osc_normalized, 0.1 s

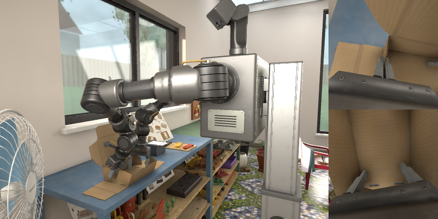R 564 -30 16, -3 20 -98, 99 16 0, 90. L 587 143 38, 51 0 -86, 0 -100 0, 3. Base. Camera -151 871 447, 52 -85 -10, -86 -52 -1

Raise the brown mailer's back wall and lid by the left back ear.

[0.000, -0.002, 0.044, 0.004, 0.004, 0.000, 0.09, 0.000, 0.000, 0.000, 0.000, 0.000, 0.000, 0.93, 0.000, 0.000, 0.000]
